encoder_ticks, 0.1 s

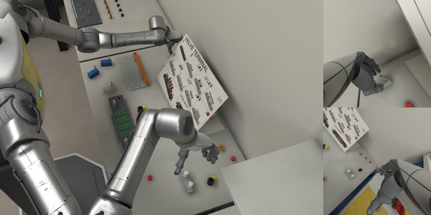R joints 33 85 -24 128 71 -84 32, 538 -433 370, -17 -26 -95, 95 21 -23, 104, tips 9 -10 133, 25 112 135, 6 113 135, -11 113 131. L joints 38 21 -15 60 14 -58 27, 794 353 64, 0 0 -100, -98 -18 0, 33, tips 15 -26 134, 26 -75 135, 7 -76 135, -11 -44 71. Torso joints 841. Base. Camera 295 -797 1221, 21 56 -80, 95 -32 2
2424,3017,1778,3504,2853,1095,2415,104,9,-10,133,25,112,135,6,113,135,-11,113,131,2475,2293,1876,2729,2203,1389,2351,33,15,-26,134,26,-75,135,7,-76,135,-11,-44,71,841,0,0,2048

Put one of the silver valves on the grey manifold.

2424,3017,1779,3504,2853,1095,2415,104,9,-10,133,25,112,135,7,113,135,-11,113,131,2476,2282,1870,2684,2197,1434,2353,33,14,-26,134,26,-75,135,7,-76,135,-11,-44,71,841,0,0,2048
